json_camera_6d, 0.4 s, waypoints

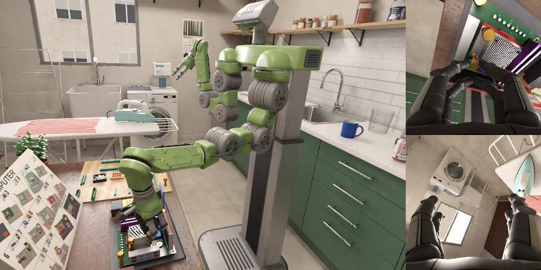R -133 -424 1601, -48 35 81, -56 60 -58, 126, tips 18 -74 147, 18 74 147, -18 74 147, -18 -74 147. L -153 295 752, 8 88 47, -69 -30 66, 12, tips 19 15 147, 18 -13 146, -18 -6 144, -18 7 144. Base. Camera 1381, 4 -94 -34
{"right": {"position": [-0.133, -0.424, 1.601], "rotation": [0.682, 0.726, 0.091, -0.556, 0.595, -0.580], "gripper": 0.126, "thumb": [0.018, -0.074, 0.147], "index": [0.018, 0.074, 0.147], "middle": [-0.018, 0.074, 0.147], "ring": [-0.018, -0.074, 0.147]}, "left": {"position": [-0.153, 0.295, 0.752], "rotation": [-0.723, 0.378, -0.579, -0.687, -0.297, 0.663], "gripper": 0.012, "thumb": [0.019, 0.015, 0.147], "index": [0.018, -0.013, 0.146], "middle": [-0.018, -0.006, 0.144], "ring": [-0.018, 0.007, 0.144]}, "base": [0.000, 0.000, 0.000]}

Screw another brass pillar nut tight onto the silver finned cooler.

{"right": {"position": [-0.133, -0.424, 1.601], "rotation": [0.682, 0.725, 0.092, -0.556, 0.596, -0.580], "gripper": 0.126, "thumb": [0.018, -0.074, 0.147], "index": [0.018, 0.074, 0.147], "middle": [-0.018, 0.074, 0.147], "ring": [-0.018, -0.074, 0.147]}, "left": {"position": [-0.153, 0.294, 0.751], "rotation": [-0.722, 0.381, -0.578, -0.687, -0.297, 0.663], "gripper": 0.000, "thumb": [0.019, 0.002, 0.141], "index": [0.016, 0.007, 0.137], "middle": [-0.018, 0.006, 0.138], "ring": [-0.018, -0.005, 0.138]}, "base": [0.000, 0.000, 0.000]}
